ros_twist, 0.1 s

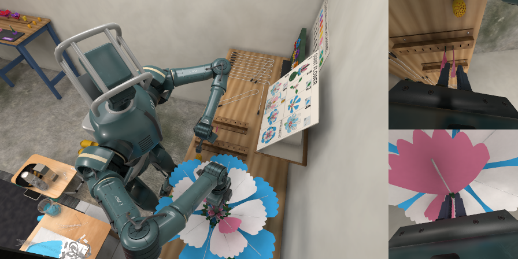R 454 -157 1022, 18 -12 -98, 24 97 -7, 9. L 314 193 947, -1 50 -86, -93 30 19, 17. Base. Camera 453 -434 1877, -19 56 -81, 96 28 -3

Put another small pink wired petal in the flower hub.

right_twist: {linear: {x: -0.057, y: -0.069, z: -0.025}, angular: {x: -0.14, y: 0.35, z: 0.99}}
right_gripper: {position: 0.000}
left_twist: {linear: {x: 0.003, y: 0.001, z: -0.002}, angular: {x: 0.00, y: -0.05, z: 0.00}}
left_gripper: {position: 0.017}
cmd_vel: {linear: {x: 0.000, y: 0.000}, angular: {z: 0.00}}
